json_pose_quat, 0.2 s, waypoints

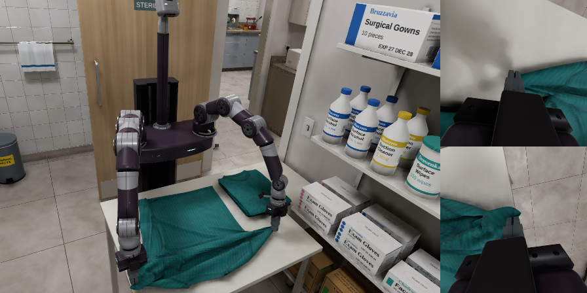R 570 -338 859, 13 0 -99, 0 -100 0, 3. L 567 314 840, 23 -8 -97, 9 -99 11, 1. Base. Camera 1285 -513 1815, -73 48 -48, 50 86 10
{"right": {"position": [0.570, -0.338, 0.859], "rotation": [0.002, -0.998, 0.003, -0.066], "gripper": 0.003}, "left": {"position": [0.567, 0.314, 0.840], "rotation": [0.048, 0.991, 0.049, 0.116], "gripper": 0.001}, "base": [0.000, 0.000, 0.000]}

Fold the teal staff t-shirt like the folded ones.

{"right": {"position": [0.570, -0.344, 0.859], "rotation": [0.000, -0.998, 0.002, -0.066], "gripper": 0.000}, "left": {"position": [0.567, 0.315, 0.840], "rotation": [0.048, 0.991, 0.048, 0.116], "gripper": 0.000}}
